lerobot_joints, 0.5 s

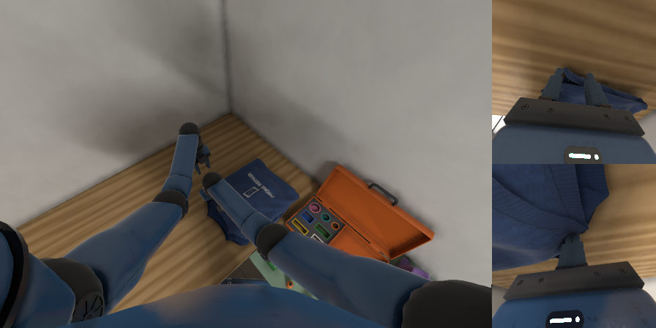R joints -43 31 49 0 -63 0, 513 190 843, 21 20 -96, -69 73 0, 2. L joints 3 35 57 4 -96 -140, 621 233 912, -7 -7 -100, 68 -73 0, 43. Torso joints 771. Base. Head 3 54. Camera 103 4 1687, 58 3 -81, 5 -100 0
{"right_j1.pos": -43.1, "right_j2.pos": 31.5, "right_j3.pos": 49.1, "right_j4.pos": 0.2, "right_j5.pos": -63.5, "right_j6.pos": -0.2, "right_grip.pos": 2, "left_j1.pos": 3.3, "left_j2.pos": 35.3, "left_j3.pos": 56.7, "left_j4.pos": 3.6, "left_j5.pos": -96.4, "left_j6.pos": -140.1, "left_grip.pos": 46, "t1.pos": 771.3, "forward.pos": 0.0, "left.pos": 0.0, "turn_left.pos": 0.0, "pan.pos": 2.9, "tilt.pos": 54.4}

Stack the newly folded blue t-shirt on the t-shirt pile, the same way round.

{"right_j1.pos": -42.9, "right_j2.pos": 29.1, "right_j3.pos": 55.9, "right_j4.pos": 0.0, "right_j5.pos": -67.2, "right_j6.pos": -0.3, "right_grip.pos": 3, "left_j1.pos": 3.3, "left_j2.pos": 35.3, "left_j3.pos": 56.8, "left_j4.pos": 3.6, "left_j5.pos": -96.5, "left_j6.pos": -140.1, "left_grip.pos": 46, "t1.pos": 771.3, "forward.pos": 0.0, "left.pos": -0.1, "turn_left.pos": 0.0, "pan.pos": 2.8, "tilt.pos": 54.4}
